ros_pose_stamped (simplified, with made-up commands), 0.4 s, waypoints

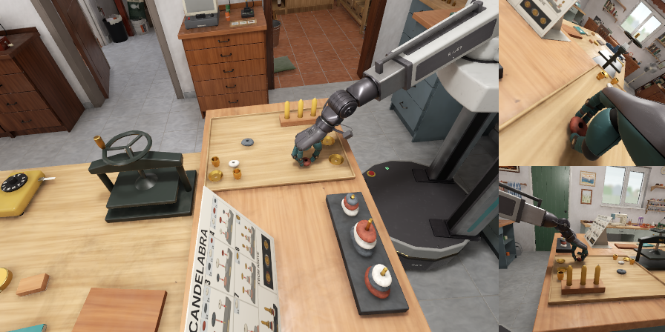R 601 311 828, 0 0 -100, 93 37 0, 26, tips 15 26 121, 24 68 123, 6 67 123, -8 31 74, -17 31 66. Base. Camera 633 1006 1532, 17 -67 -72, -98 -15 -9
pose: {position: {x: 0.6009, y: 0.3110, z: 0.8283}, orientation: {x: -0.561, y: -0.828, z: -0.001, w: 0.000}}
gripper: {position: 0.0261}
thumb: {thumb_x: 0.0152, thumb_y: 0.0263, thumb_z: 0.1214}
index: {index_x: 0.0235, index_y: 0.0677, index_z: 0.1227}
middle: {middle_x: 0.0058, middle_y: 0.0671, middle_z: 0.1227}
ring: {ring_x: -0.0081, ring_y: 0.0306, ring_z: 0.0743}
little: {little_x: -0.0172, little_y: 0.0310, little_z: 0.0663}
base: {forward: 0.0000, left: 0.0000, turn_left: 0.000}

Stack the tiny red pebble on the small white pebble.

pose: {position: {x: 0.5958, y: 0.3778, z: 0.8682}, orientation: {x: -0.570, y: -0.822, z: -0.002, w: 0.001}}
gripper: {position: 0.0114}
thumb: {thumb_x: 0.0180, thumb_y: 0.0507, thumb_z: 0.1119}
index: {index_x: 0.0220, index_y: 0.0555, index_z: 0.1199}
middle: {middle_x: 0.0054, middle_y: 0.0549, middle_z: 0.1180}
ring: {ring_x: -0.0080, ring_y: 0.0289, ring_z: 0.0681}
little: {little_x: -0.0160, little_y: 0.0301, little_z: 0.0599}
base: {forward: 0.0000, left: -0.0002, turn_left: 0.000}
